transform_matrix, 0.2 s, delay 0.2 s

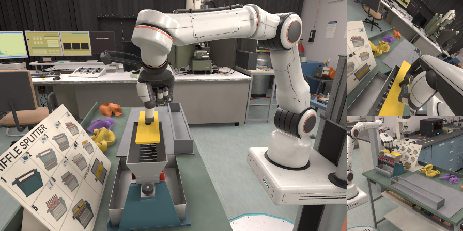R 609 126 254, 0 -2 -100, 5 -100 2, 4, tips 24 48 154, 26 83 157, 9 63 89, -14 60 80, -31 59 73. Base. Camera 562 785 509, -4 -94 -35, -100 4 1
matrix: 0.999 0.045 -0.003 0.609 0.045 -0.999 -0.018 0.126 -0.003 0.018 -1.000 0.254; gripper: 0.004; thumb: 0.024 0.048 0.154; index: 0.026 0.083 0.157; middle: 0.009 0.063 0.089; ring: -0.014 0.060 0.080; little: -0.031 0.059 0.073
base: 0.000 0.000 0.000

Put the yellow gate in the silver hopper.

matrix: 0.999 0.047 -0.006 0.609 0.047 -0.999 -0.007 0.170 -0.006 0.007 -1.000 0.244; gripper: 0.000; thumb: 0.025 0.059 0.149; index: 0.027 0.072 0.151; middle: 0.009 0.063 0.090; ring: -0.014 0.061 0.079; little: -0.030 0.059 0.073
